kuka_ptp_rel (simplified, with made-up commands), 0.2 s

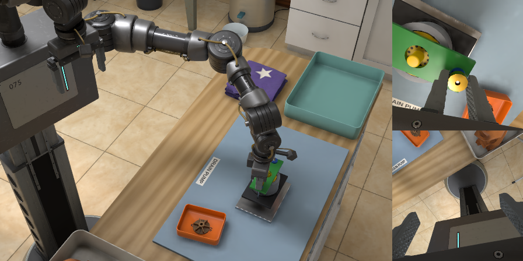R joints 159 -2 -99 95 -64 67 -161, 314 37 1473, 0 0 -100, 0 -100 0, 110. L joints 90 37 -113 63 -69 10 149, 609 415 1002, 0 0 -100, 51 -86 0, 25. Torso joints 890. Base. Camera 1213 -418 2281, -51 47 -72, 69 73 -1

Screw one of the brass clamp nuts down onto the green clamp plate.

L: PTP_REL {A1 1.46, A2 -0.47, A3 -4.02, A4 0.74, A5 2.62, A6 2.22, A7 -21.91}
L: GRIP(18.8)
